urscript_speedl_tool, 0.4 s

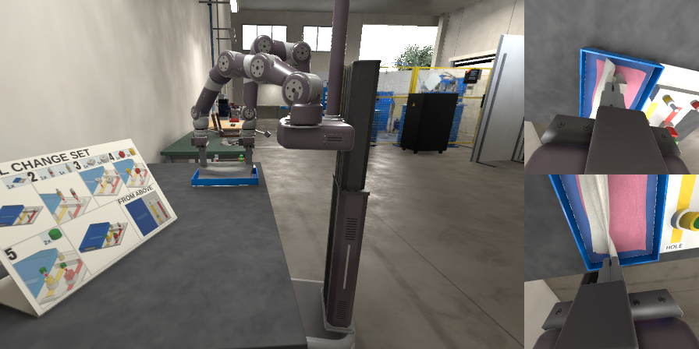R -61 293 1162, 0 100 -1, -8 1 100, 3. L -272 291 1148, 0 100 -1, -9 1 100, 2. Base. Camera 1236, 0 29 96, 100 -1 0

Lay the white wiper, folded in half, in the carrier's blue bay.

speedl(in_tool([0.001, 0.126, 0.110, -0.01, 0.01, 0.01]), a=5) # right
rq_move(240) # right
speedl(in_tool([-0.002, 0.123, 0.113, 0.01, 0.00, 0.00]), a=5) # left
rq_move(255) # left
set_base([0.000, 0.000, 0.000])
